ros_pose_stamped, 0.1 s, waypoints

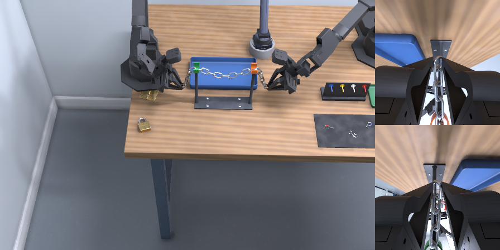R 230 -349 939, 8 69 -72, -100 8 -4, 13. L 274 -32 942, -12 -68 -73, 98 -19 1, 14. Camera 1502 -432 2355, -61 5 -79, 11 99 -2
right_pose: {position: {x: 0.2296, y: -0.3489, z: 0.9386}, orientation: {x: -0.635, y: 0.675, z: 0.241, w: 0.287}}
right_gripper: {position: 0.0132}
left_pose: {position: {x: 0.2744, y: -0.0316, z: 0.9418}, orientation: {x: 0.717, y: 0.590, z: -0.282, w: 0.239}}
left_gripper: {position: 0.0138}

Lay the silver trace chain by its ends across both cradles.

right_pose: {position: {x: 0.2310, y: -0.3417, z: 0.9350}, orientation: {x: -0.635, y: 0.676, z: 0.240, w: 0.288}}
right_gripper: {position: 0.0037}
left_pose: {position: {x: 0.2729, y: -0.0389, z: 0.9378}, orientation: {x: 0.717, y: 0.590, z: -0.282, w: 0.240}}
left_gripper: {position: 0.0039}
